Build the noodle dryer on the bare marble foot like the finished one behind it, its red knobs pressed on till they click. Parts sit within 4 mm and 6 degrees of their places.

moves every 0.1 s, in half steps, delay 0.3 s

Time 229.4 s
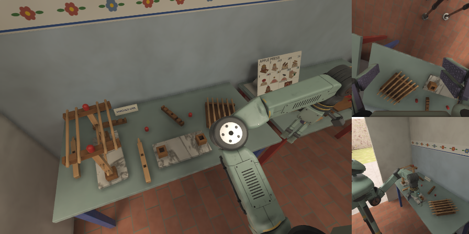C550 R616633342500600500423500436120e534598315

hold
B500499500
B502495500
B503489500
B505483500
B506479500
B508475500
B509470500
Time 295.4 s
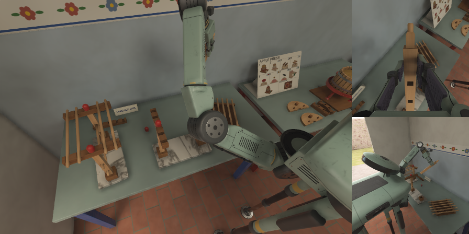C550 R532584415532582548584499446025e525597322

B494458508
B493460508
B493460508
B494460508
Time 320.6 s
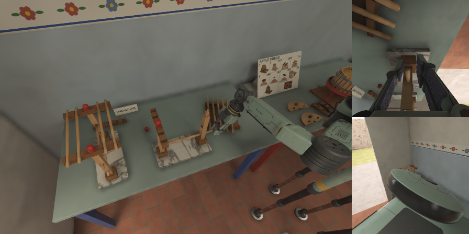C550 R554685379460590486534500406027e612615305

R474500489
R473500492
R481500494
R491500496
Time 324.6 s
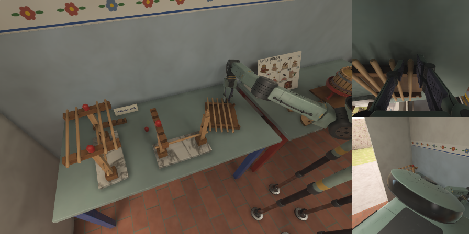C550 R592707465497591458600500493027e606630404

hold
hold
hold
hold
hold
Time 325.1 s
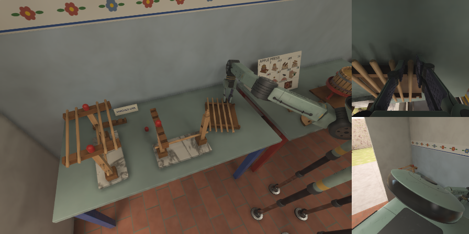C550 R592707465497591458600500493017e606630404

hold
hold
R500488500
R500468500
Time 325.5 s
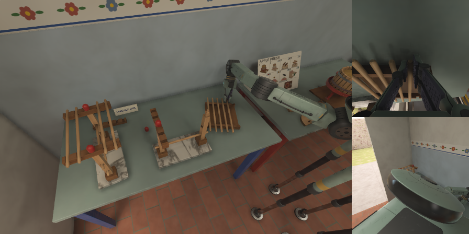C550 R592707465497591458600500493011e606630404

R500448500
R500440500
R499452498
R499478498
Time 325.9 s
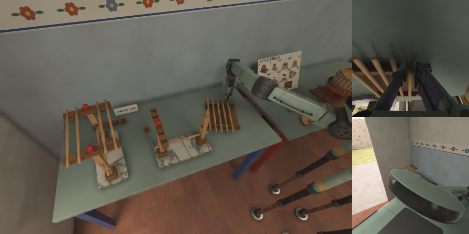C550 R592702465497591458600500493010e606626403

hold
hold
hold
R505470488500510500500
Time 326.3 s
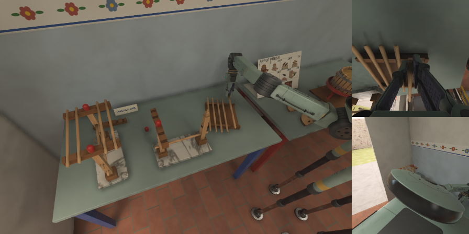C550 R592694465497591458600500493010e606623402

R509438475500520500500
R515412460500528500500
R519410450497530499500
R523414441497534499500
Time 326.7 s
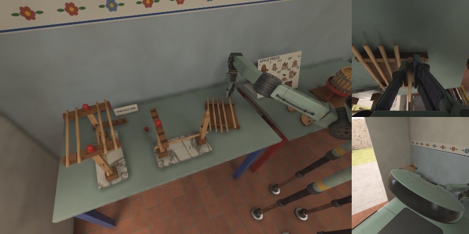C550 R593690463495591459599500488010e605618399

R528420433497536499500
R533428424499538498500
R538438417499540498500e497458407
R539452410497542499500e491482401
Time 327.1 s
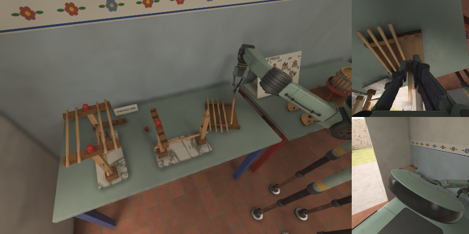C550 R597674454486591461595501468010e604607388

R537466406497542499500e496488398
R533484399497544499500e502488388
R530500398497546499500e505498385
R523522398497550499500e504518378
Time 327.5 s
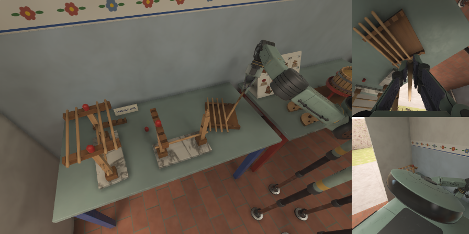C550 R605660434473591468578501438010e603597362

R512540406497548499500
R501546425499540498500
R497542447499530498500
R497526472499518498500
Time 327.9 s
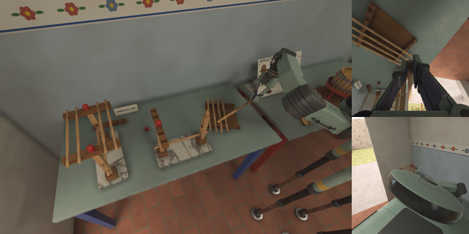C550 R610661412463590479551501414010e604600336

R500510491
hold
hold
hold
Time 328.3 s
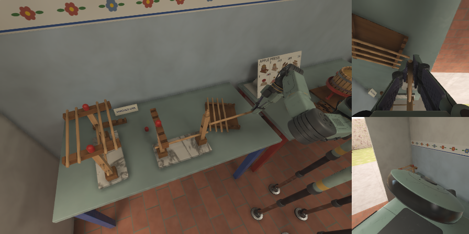C550 R610669402460591486533500406010e605606325

R495500498
R491500496
R490500494
R490500494
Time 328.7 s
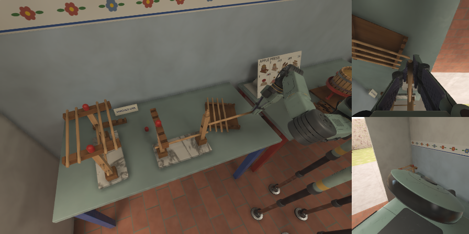C550 R610669402461591486533500406010e605605325

R491500496499500503500
R492500497
R492500497
R489500497
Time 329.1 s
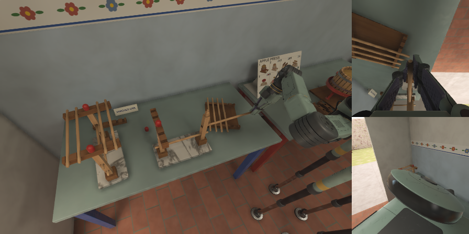C550 R607669401460591486534500406010e606606323

R489500497
R491500496
R495500498
hold
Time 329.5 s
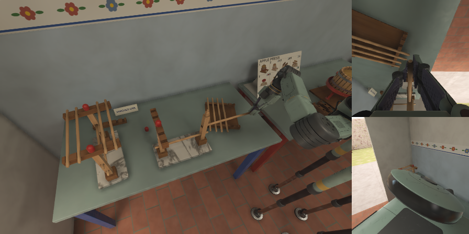C550 R605669400460590486534500406010e606606322

R500500500
hold
R496498497
R475498491
R450500481
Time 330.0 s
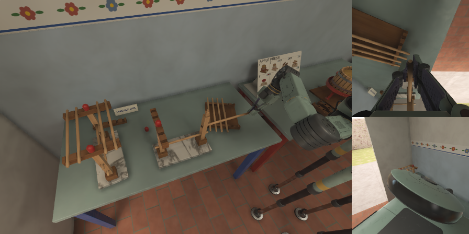C550 R605669400460590486534500406010e606607322

R435500475
R430500474500500500500
R428500474
R428500474
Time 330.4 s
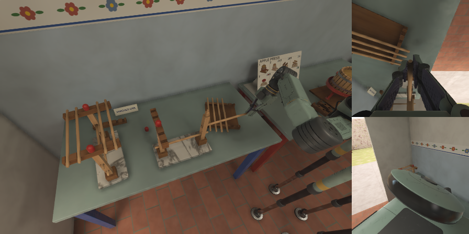C550 R597669397460591486534500406010e608609316

R430500474
R429498472
R429498472
R430500474
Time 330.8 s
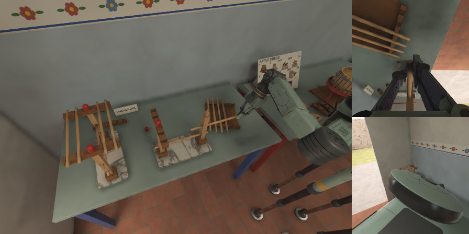C550 R582669392460591486534500406010e610612310

R428500474
R429500476
R433500476
R446498479e496514497
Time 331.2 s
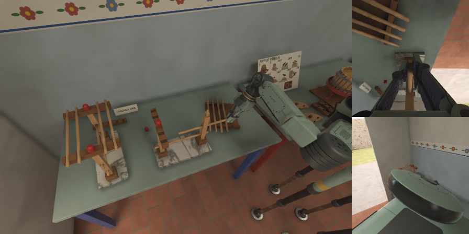C550 R566669386460591486534500406010e612614307

R466500486
hold
hold
hold
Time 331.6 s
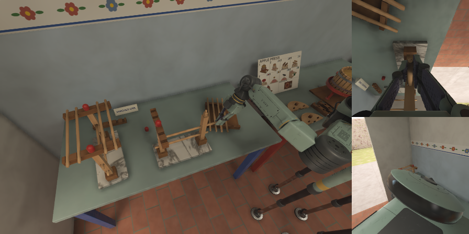C550 R553669382460591486534500406010e611617307

hold
R497498499
R492498497499500498500
R489500497
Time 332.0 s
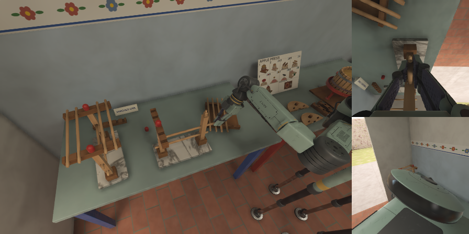C550 R552669382460591486534500406010e611616307

R492500497500500500500
R492500497
R489500497
R489500497
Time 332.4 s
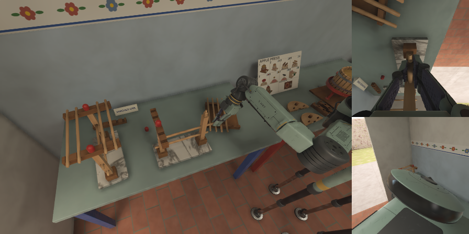C550 R551669381461591486534500406010e611617307

R491500496
R491500496
R491500496
R492500497
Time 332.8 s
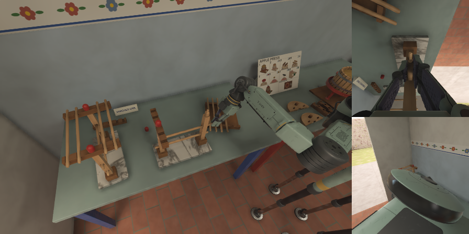C550 R548669380461591486533500406010e610617307

R490500498
R489500497
R492500497
R495498498
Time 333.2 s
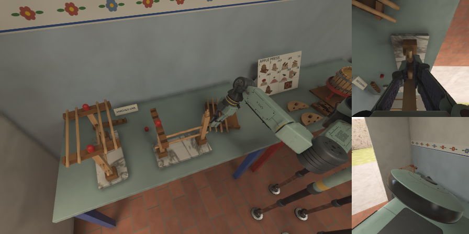C550 R546669380461591486534500406010e610617307

hold
R500500500
hold
R500500500500500500516
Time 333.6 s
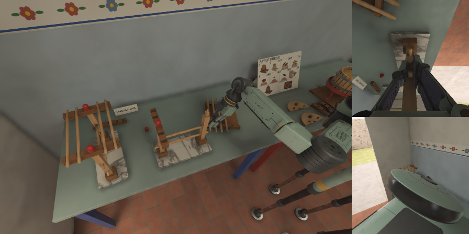C550 R545669379461591486533500406010e610617308

hold
hold
hold
hold
hold
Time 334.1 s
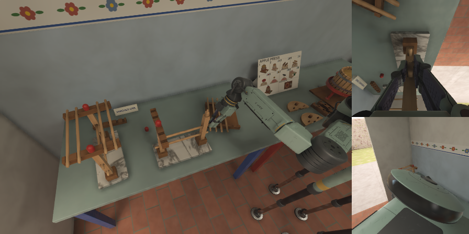C550 R545669379461591486533500406021e610617308

R503500501
R517500507
R533500512
R541500510
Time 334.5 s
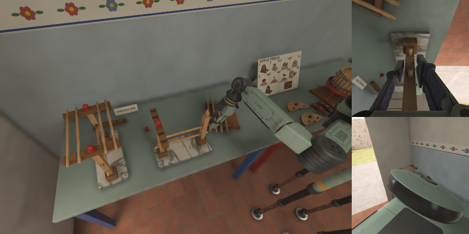C550 R545669379461591486533500406027e610617308

R541498506
R528496488
R513496473
R496496475
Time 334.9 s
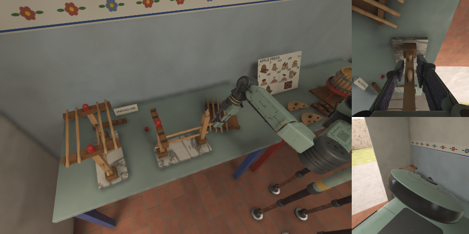C550 R552668381460591486533500406027e611616307

R483498484
R477500491
R477502491
R478500493
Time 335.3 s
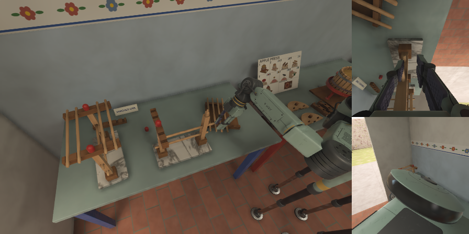C550 R553668377460591486533500406027e614616303

R478500493
R487500496
hold
hold
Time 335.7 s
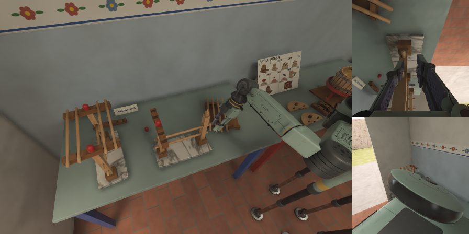C550 R548668375461591486533500406027e613616303

hold
R520484508
R538464516502500499525
R541440531503496492500
R533426541505494484500
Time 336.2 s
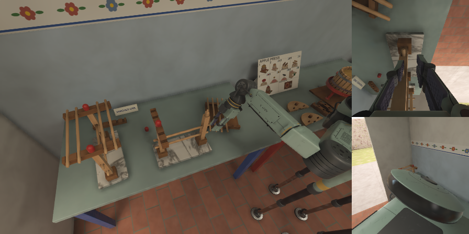C550 R548667375461591486534500406027e614616303

R525420552509492477500
R521416561511490474500
R520420569513488473500
R521424575513488473500
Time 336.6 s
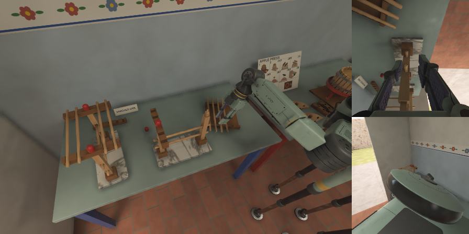C550 R556654382468594488536500407043e612608310

R520432577513490473500
R523436583514490475500
R523442587514490475500
R523448587516490474500
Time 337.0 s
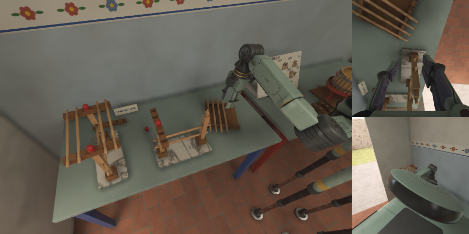C550 R561637397489599494544500410052e606602326

R525452591516488474500
R524456594517488476500
R526462597517488476500
R526466597518488475500
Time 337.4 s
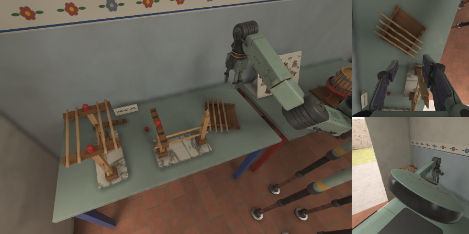C550 R567624416509599505551500414052e602600344

R528470601521488475500
R527474603521488475500
R527478603521488475500
R527482603522490477500
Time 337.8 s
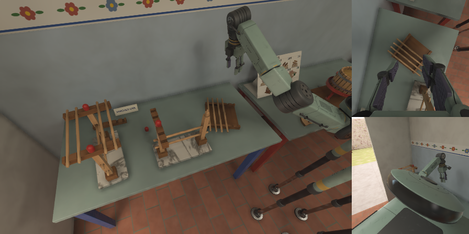C550 R573616437527594519558499419052e601601361

R526490602516492483500
R525496600511494490500
R522502585
R516504566
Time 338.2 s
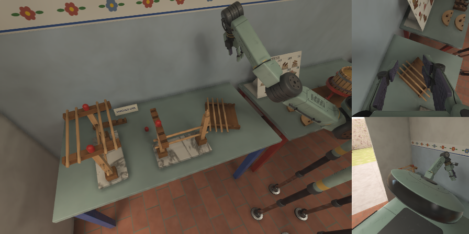C550 R579611459541584535564500424052e602603378

R507504535
R502502512
hold
hold
